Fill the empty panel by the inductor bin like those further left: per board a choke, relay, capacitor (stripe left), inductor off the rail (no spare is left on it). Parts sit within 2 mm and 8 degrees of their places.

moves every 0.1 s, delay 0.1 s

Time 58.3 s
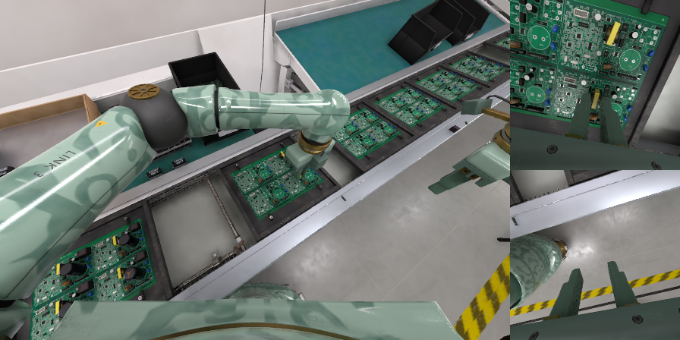C557 R598583293500600500588500548034e636535231 L531607313500600499586500551013e460544301 E500557

hold
hold
L500491500
L497483499500500500509
L481479492501500500500
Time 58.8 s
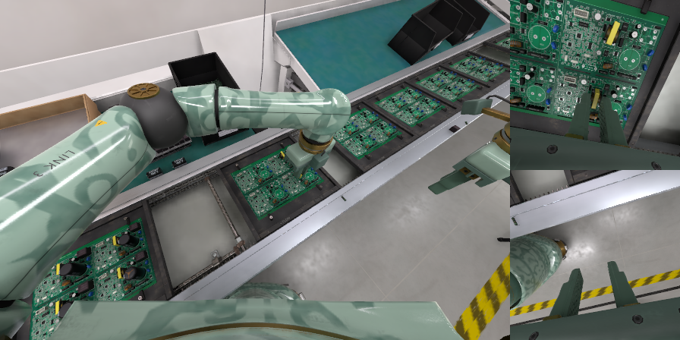C557 R598583293500600500588500548034e636535231 L531606313500600499586500551013e460544301 E500557

L463480485
L448484480501500501500e448486509
L440488477e443488505
L437491475501500502500e440487500
L436491474e441488495
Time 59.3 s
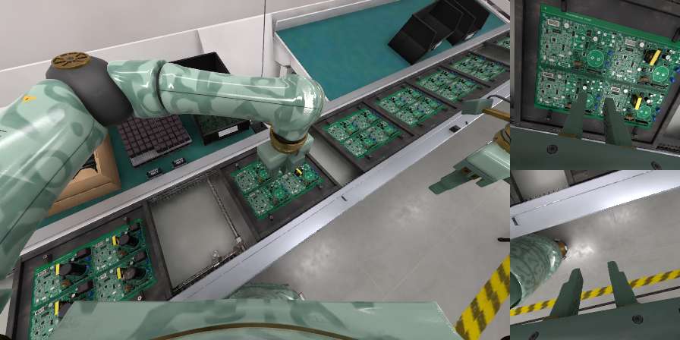C557 R598583292500600500588500548034e636535230 L507596304500600502586499551022e431534305 E500557

L438491475500499502500e442488490
L436492475500499502500e441489484
L437492474500500502500e441490478
L437491476501500502500e440492471
L442491490e445496467
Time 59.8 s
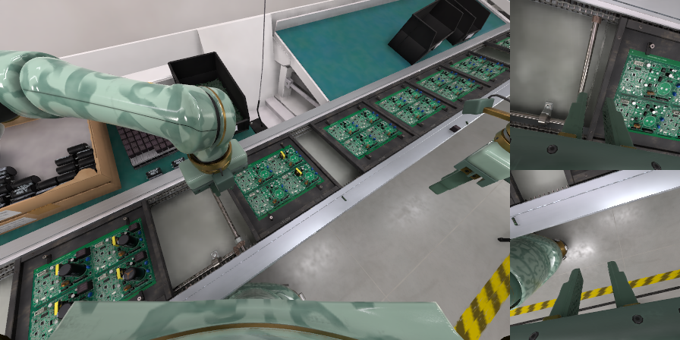C557 R598583292500600500588500548034e637535230 L473591291498600505586499551022e399529294 E500557

L446492505500500502500
L442492514501500502500
L433491514
L422491507501500501500
L414491498501500502500
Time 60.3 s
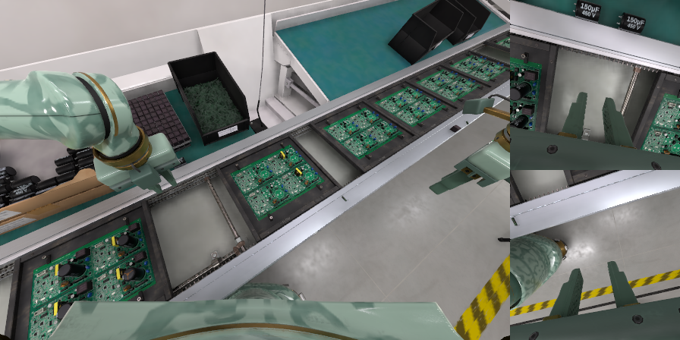C557 R598583292500600500588500548034e637535230 L444587294497600507586499551022e375529273 E500557

L407491483501500502500
L406492469502500502500
L413492455
L425492446501499502500
L440492442501499502500e526520409
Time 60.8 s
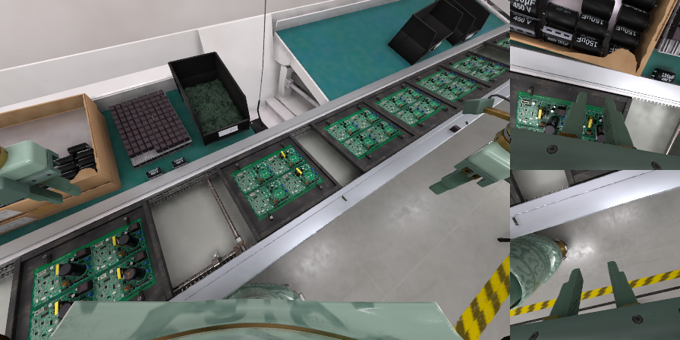C557 R598583292500600500588500548034e637535231 L393582281496599510586499551022e362538206 E500557

L453492441501500502500e534521423
L466492445501500502500e536518438
L471492452e533514452
L460492463500500502500e524512470
L445492472501500501500e513512488
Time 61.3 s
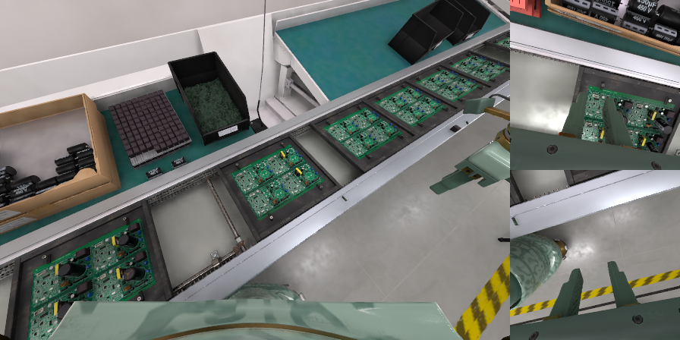C557 R598583292500600500588500548034e636535231 L370577253493599513586499552022e379548176 E500557

L437493480501500501500e502509500
L435494487e492506511
L436496504500499502500e480505527
L441499522e473501538
L451500536e472497544
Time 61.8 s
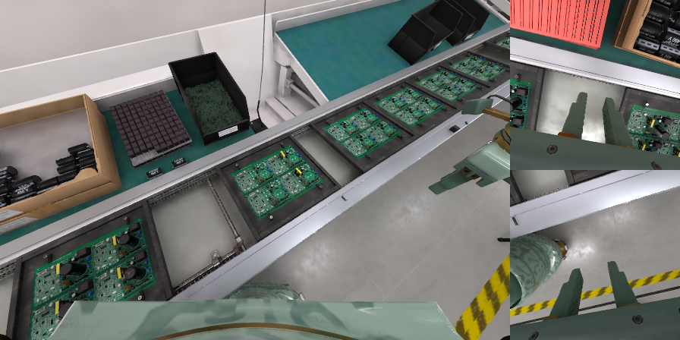C557 R598583292500600500588500548034e637535231 L340574247493599515585499552022e376552182 E500557

Re500501500 L463501541e476496545
L471502543e480494544
L474502541e485493540
L480502531
L487500520
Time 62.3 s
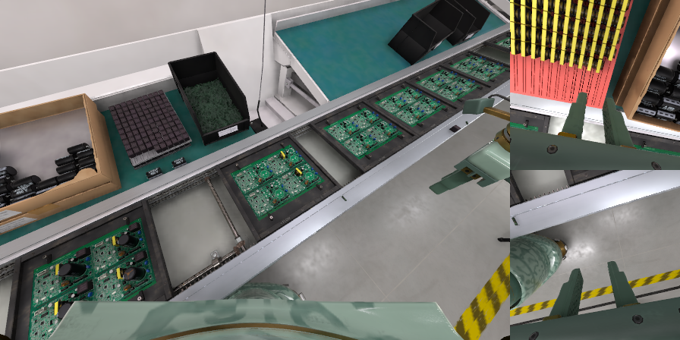C557 R598583293500600500588500548034e637535231 L320575270492599515585499552022e363548208 E500557

L493500510
hold
hold
hold
hold
L500505501497499506495
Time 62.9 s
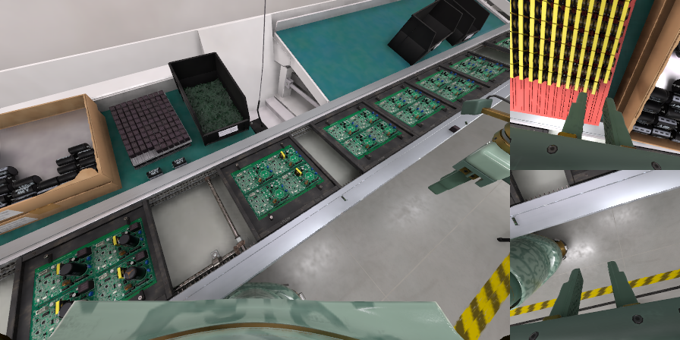C557 R598583293500600500588500548034e637535231 L317575274491599515585500552022e362547210 E500557

L500513502493497513500
L500521503489495518500
L500524503487495521500
L499520502491497514500e499500504
L497513501497499505500
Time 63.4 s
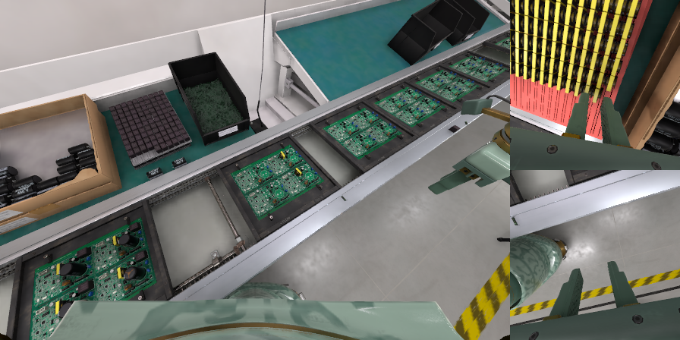C557 R598583293500600500588500548034e637535231 L317584275466594499578529555017e362546209 E500557

L497506500
L499501499500500500491
hold
hold
hold
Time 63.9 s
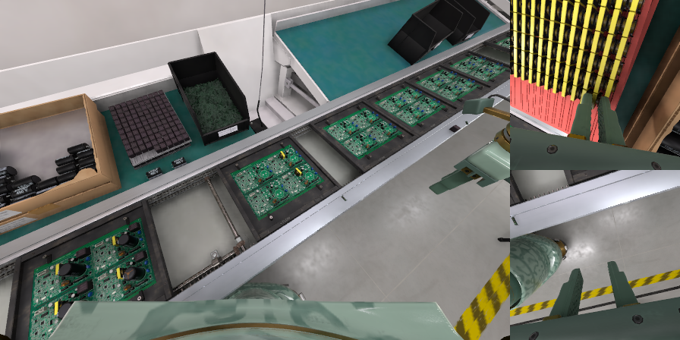C557 R598583292500600500588500548034e636535231 L316587275462592496576534555010e362546210 E500557

L499501499500500500497
hold
hold
L502501495
L505501491
L506502487
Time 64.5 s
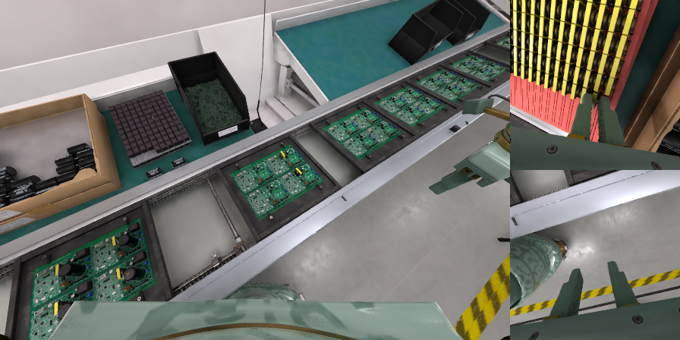C557 R598583292500600500588500548034e637535230 L317587274462592496576534555010e362547209 E500557

L506502487
L504501492
L501500497500500500510
hold
L500499499500500499500
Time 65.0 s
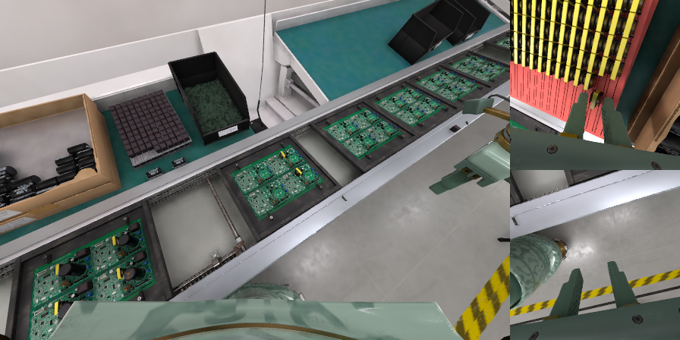C557 R598583292500600500588500548034e637535230 L319587271462592496576534555020e363548205 E500557

L500499499503501495500
L500500500506502491500e502507498
L500500499508502487500
L500499499510503485500
L500498499509503487500
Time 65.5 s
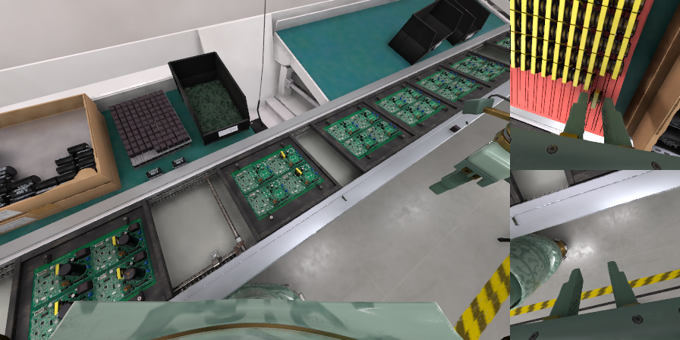C557 R598583292500600500588500548034e637535230 L319587270480598508583513555020e364550203 E500557

L500498500507502489489
L500500500504501493500
L500502500
hold
hold
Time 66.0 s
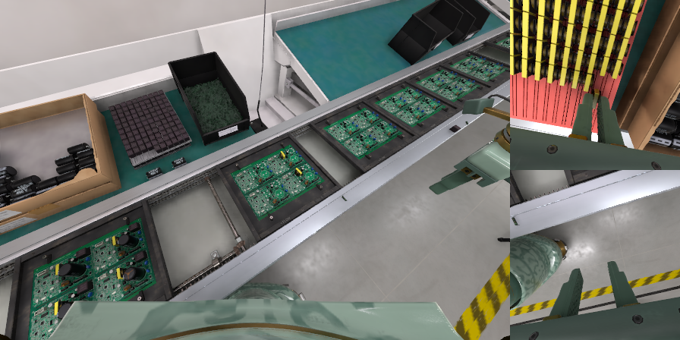C557 R598583292500600500588500548034e637535231 L319587270491598515584500553008e364551204 E500557

L500500500500500500491
hold
hold
hold
L501492498e501503500
L503484494
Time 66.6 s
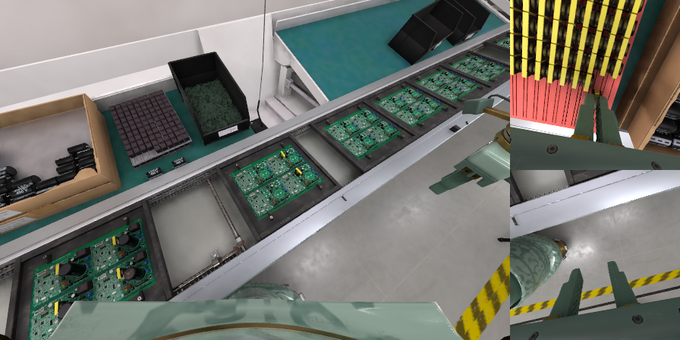C557 R598583292500600500588500548034e637535231 L319587270491598515584500553005e364551204 E500557

L512480481
L521481465
L528488453e521506456
L535496447e528509451
L544500455e533507453
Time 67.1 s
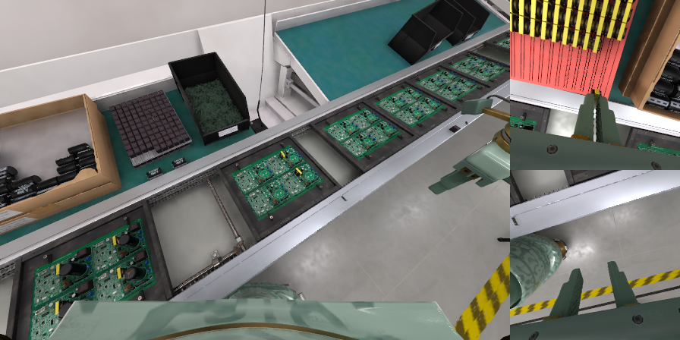C557 R598583292500600500588500548034e637535231 L327579257490598515584501554005e370552191 E500557

L553502468e532500458
L559503492498501498500e521493472
L562504513498501498500e506487490
L562505525498501497500e494486503
L558504530498500497500e483483515
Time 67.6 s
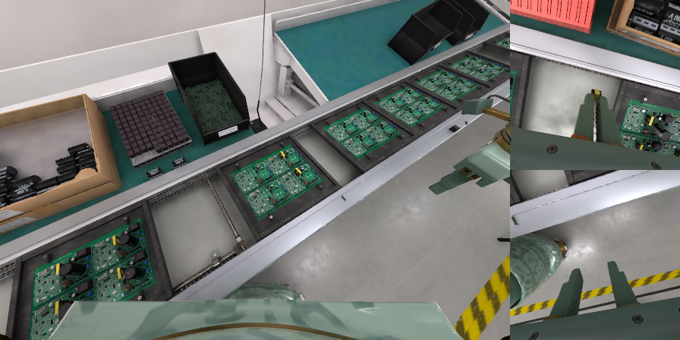C557 R598583292500600500588500548034e637535231 L356580246490599514585501553005e382552174 E500557

L546505538498500498500e472481529
L534505546498501498500e464481546
L535504553e463482560
L543504556499500498500e466482575
L557504556499500498500e473481588
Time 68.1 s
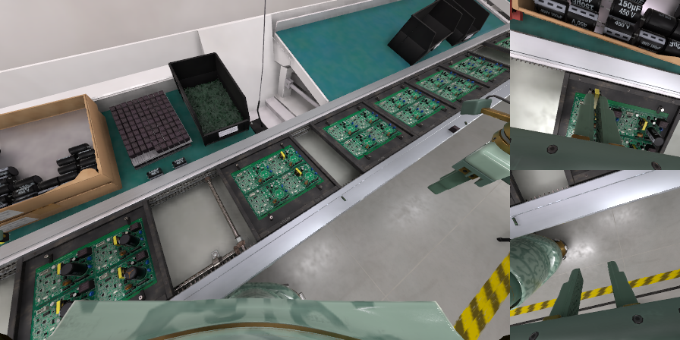C557 R598584293500600500588500548034e637535231 L380583268493599510585501553005e367542193 E500557

L568504553499500499500e483483599
L577504542499501499500e498488602
L584504533499501498500e513488604
L583504519e524490593
L578504508499500498500e534489582
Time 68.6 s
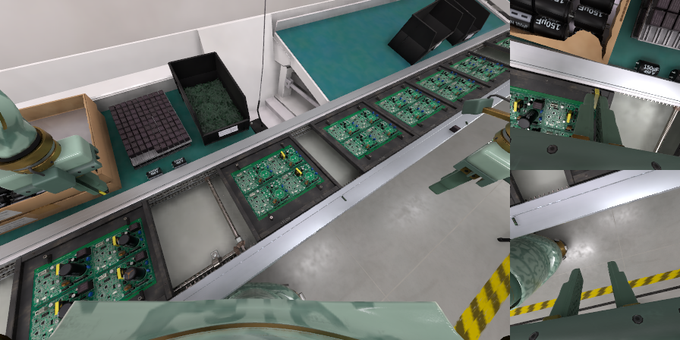C557 R598583293500600500588500548034e637535231 L417586293494600506585502552005e362534246 E500557

L571505498498500498500e540492571
L565505494498501498500e543492560
L561505505498501497500e549497553
L561504520e553499548
L561505527499500498500e556502542
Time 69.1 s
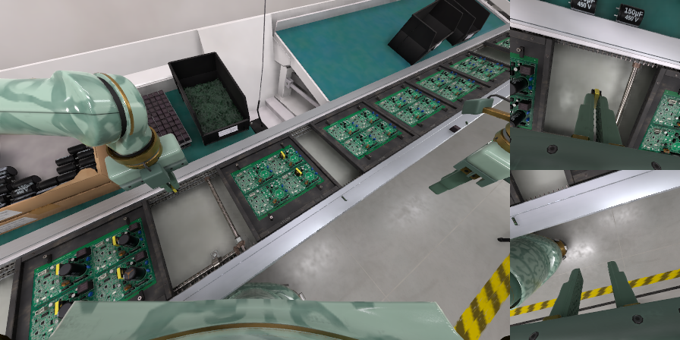C557 R598583292500600500588500548034e637535231 L458589296497600503586501551005e390529289 E500557

L561504529499500498500e557504535
L560504529499500498500e557507528
L559506529499501498500
L551516525
L539526519500500498500
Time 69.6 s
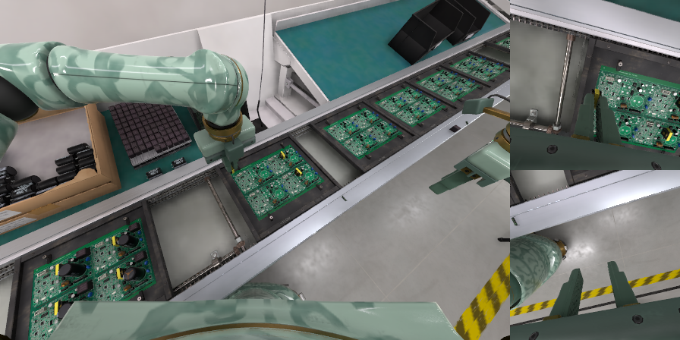C557 R598583292500600500588500548034e636535231 L487591310499600499586502551005e415531302 E500557

L522527511
L507521504
L501512500
hold
hold
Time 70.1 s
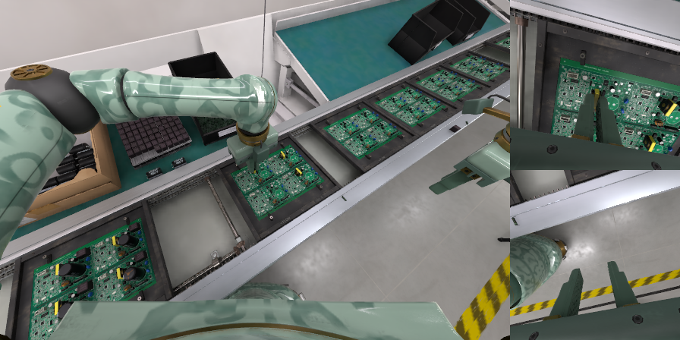C557 R598583292500600500588500548034e637535231 L498603315500600499586500551005e426540304 E500557

hold
hold
L500502500
L500505500
L500507500
L500506500
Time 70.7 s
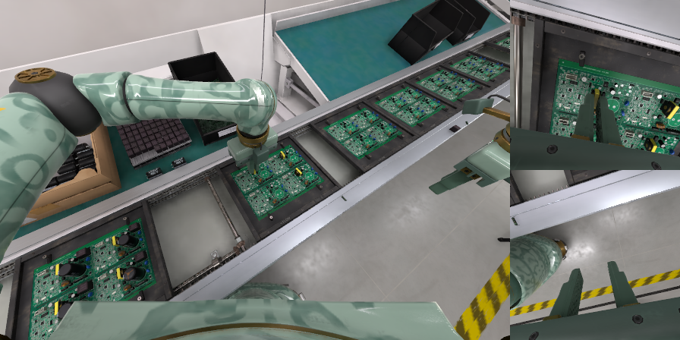C557 R598583292500600500588500548034e637535230 L498605315500600499586500551005e426541304 E500557

L500504499
hold
L500500499
hold
L499501500
L499501501
L500501501
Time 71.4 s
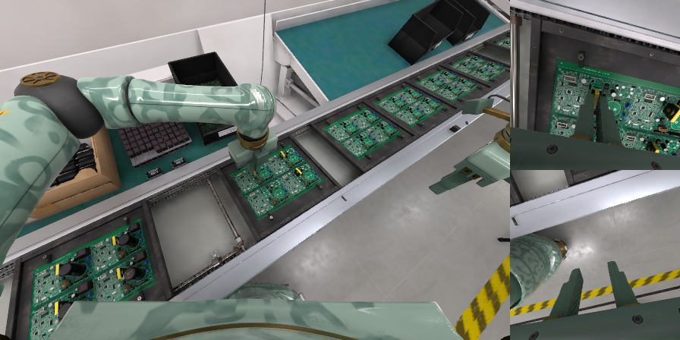C557 R598583292500600500588500548034e636535231 L498606315501600499586500551005e426542304 E500557

hold
L500502499
L500503499
hold
hold
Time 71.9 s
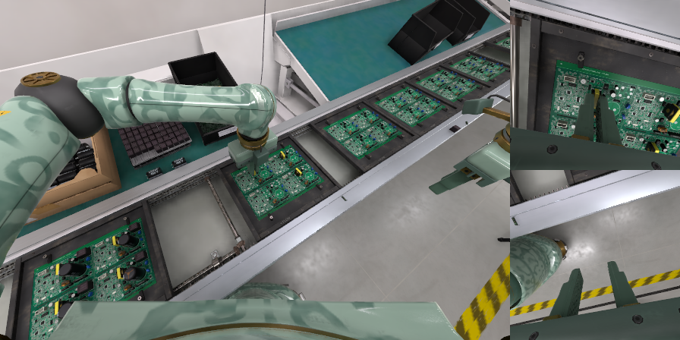C557 R598583292500600500588500548034e637535231 L498606315500600500586500551005e426542304 E500557

L499501499
L499499499
L499500499
L499500498
L500500499
hold
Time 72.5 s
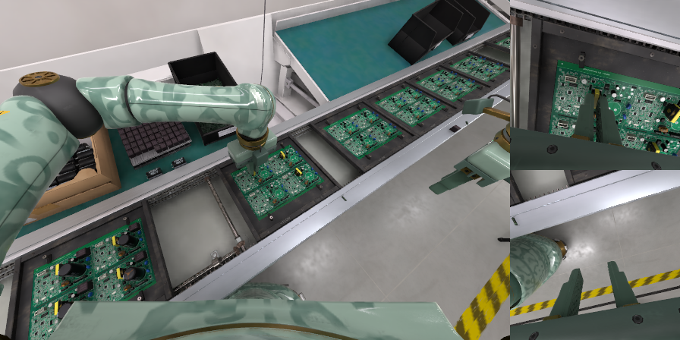C557 R598583292500600500588500548034e637535231 L497606315500600499586500551005e425542304 E500557

L501500501
hold
L501501500
L500501499
hold
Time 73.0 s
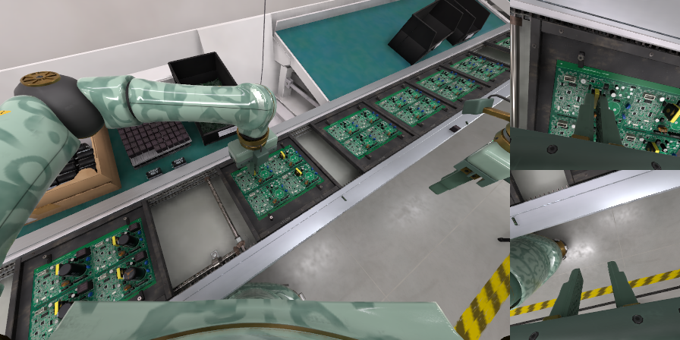C557 R598583292500600500588500548034e637535231 L498606315500600499586500551005e426542304 E500557

hold
L498501500
hold
L499501500
hold
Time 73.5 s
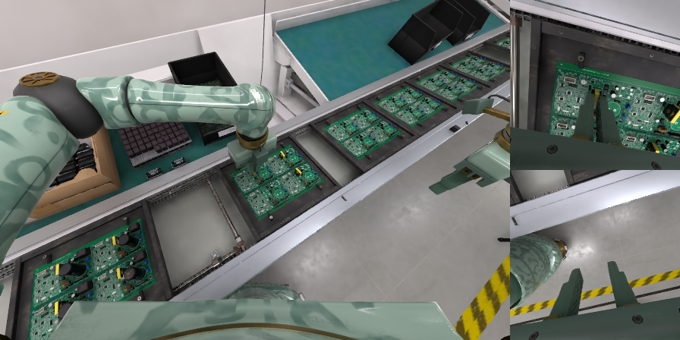C557 R598583292500600500588500548034e637535230 L497606315501600499586500551005e426542304 E500557

L501500499
L501501499
L500501499
hold
hold
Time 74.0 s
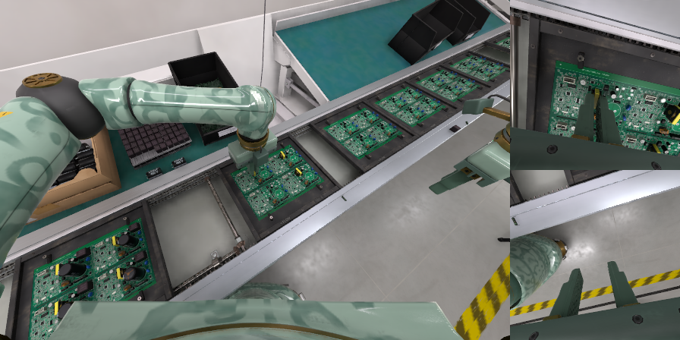C557 R598583292500600500588500548034e637535230 L498607315500600499586500551005e426542304 E500557

L500499499500500500510
L500499499500500500507
hold
hold
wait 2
L500491500
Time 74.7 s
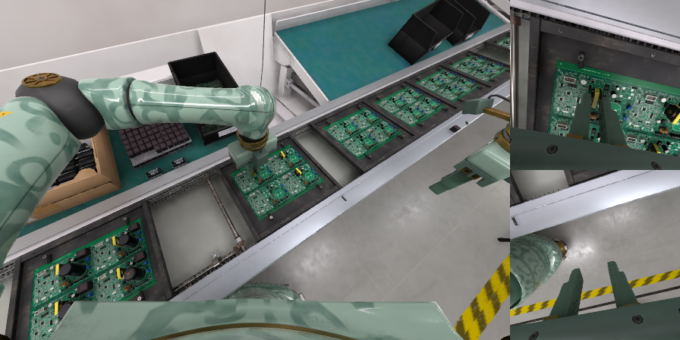C557 R598583292500600500588500548034e637535230 L498607315500600499586500551012e426542304 E500557

L497483498500500500510e496491500
L481479490501500501500e480488497
L463480482
L449484476501500501500
L442488472501500501500
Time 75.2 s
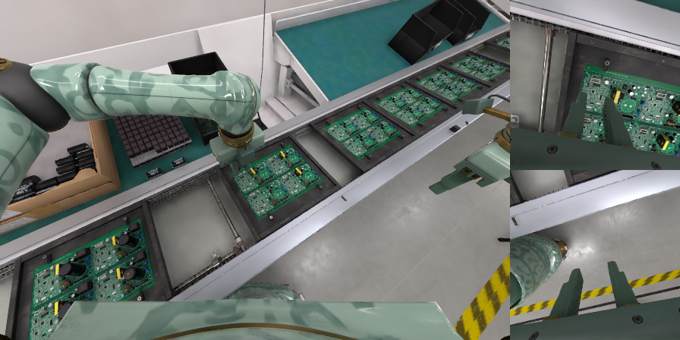C557 R598583292500600500588500548034e637535230 L484597309500600501586500551022e411535301 E500557

L439490470501500501500
L439490470501500501500e443494465
L439490472501500502500e445496459
L439490477e448497452
L439490489501500502500
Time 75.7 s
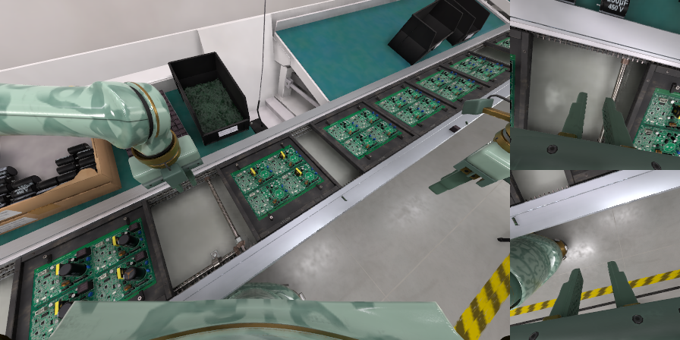C557 R598583292500600500588500548034e637535231 L454592296498600504586499551022e386532286 E500557

L436490500
L430490500501500502500
L423490493
L420490481501499502500
L420491470502499502500
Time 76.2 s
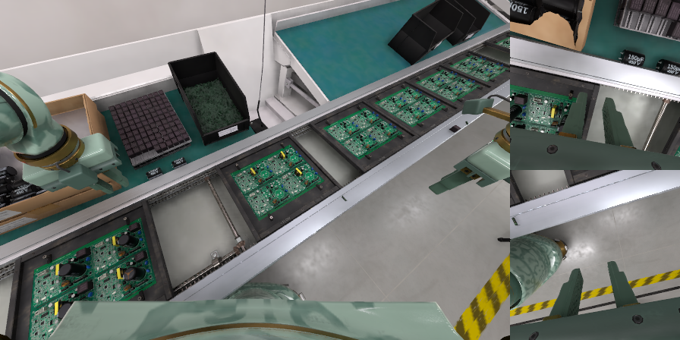C557 R598583292500600500588500548034e637535230 L417586293497600507586499551022e362533249 E500557

L424491458
L433490450501500502500e514514406
L444490446501500502500e524518415
L455491446501500502500e530519427
L459491449501500502500e533516440
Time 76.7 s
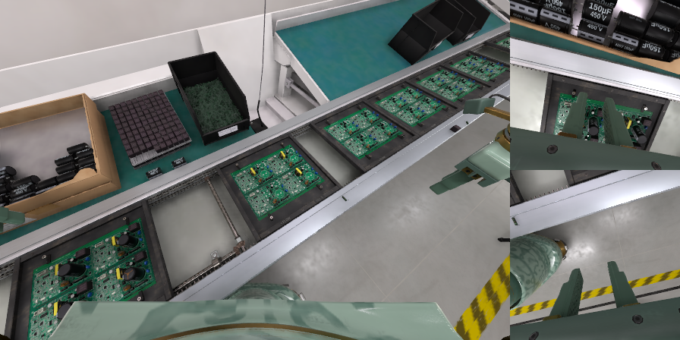C557 R598583292500600500588500548034e637535230 L381581269494599510586499551022e365540197 E500557

L460491455501500501500e530514457
L453491464501500501500e523513473
L443491469501499502500e514509485
L438492473501499502500e505510497
L436492480501500502500e495509509
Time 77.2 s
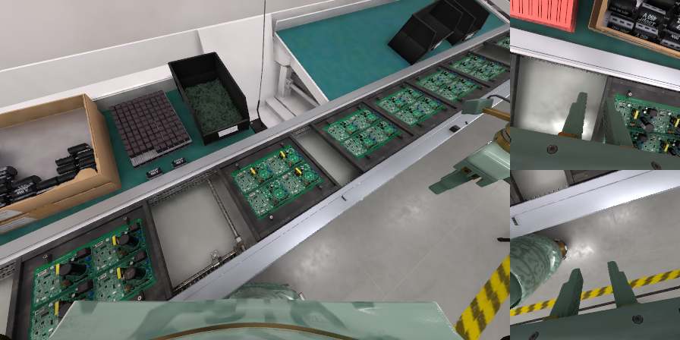C557 R598583293500600500588500548034e637535231 L354576248493599514586499552022e379549176 E500557

L436494499e482503524
L439497518e473500538
L450500533500499502500
L463501542
L470502543e480493544
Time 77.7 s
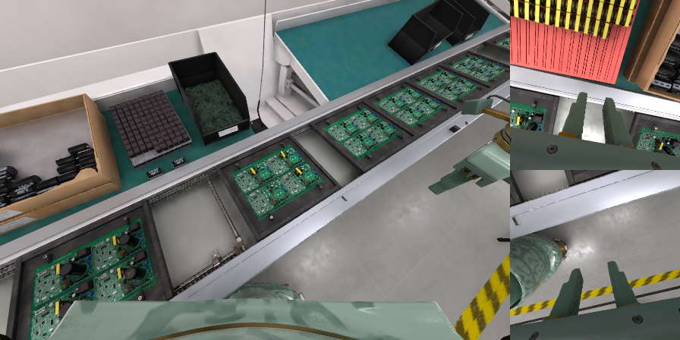C557 R598583292500600500588500548034e637535231 L325574255492599515585499552022e370550191 E500557

L474502541e484493542
L480501532
L487500520
L493500510
hold
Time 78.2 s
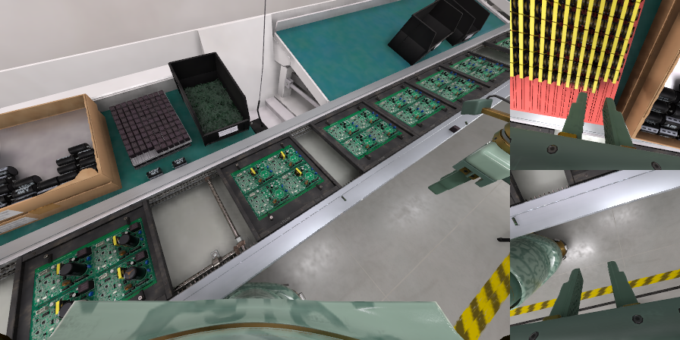C557 R598583293500600500588500548034e637535231 L314575272491599515585500552022e362545210 E500557

hold
hold
hold
L500506501497499506495
L501513502492497512500
L501520502488495518500
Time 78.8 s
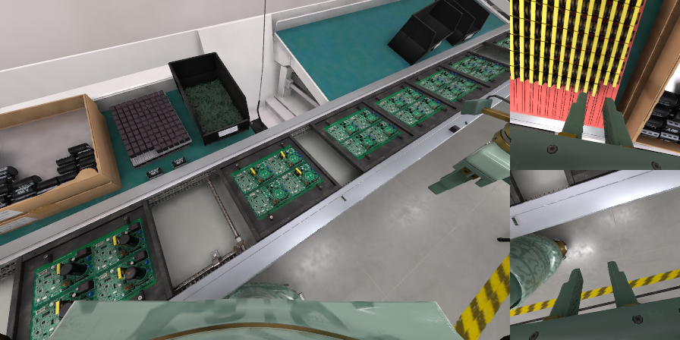C557 R598583293500600500588500548034e637535231 L314577273484598511584507553017e362546210 E500557

L500524502487494520500e500501501
L499521501491496514500
L497513501
L497506499499500501500
L499501499500500500491
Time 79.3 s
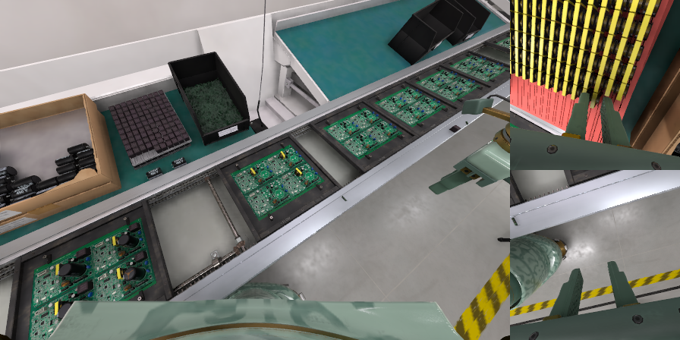C557 R598583292500600500588500548034e637535230 L313586273462592495576534555017e362546209 E500557

hold
hold
hold
L499500499500500500497
hold
